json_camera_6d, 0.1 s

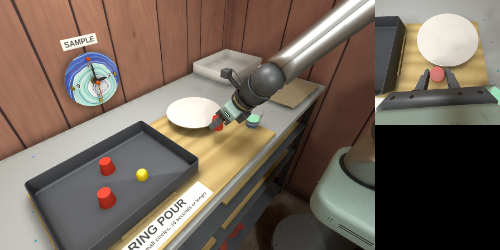R 95 -9 683, -43 44 79, 63 -48 61, 39. Camera 490, -2 -80 -61
{"arm": {"position": [0.095, -0.009, 0.683], "rotation": [-0.649, -0.758, 0.067, 0.628, -0.483, 0.610], "gripper": 0.039}}

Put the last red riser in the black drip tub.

{"arm": {"position": [0.067, -0.006, 0.660], "rotation": [-0.691, -0.722, 0.022, 0.557, -0.513, 0.652], "gripper": 0.033}}
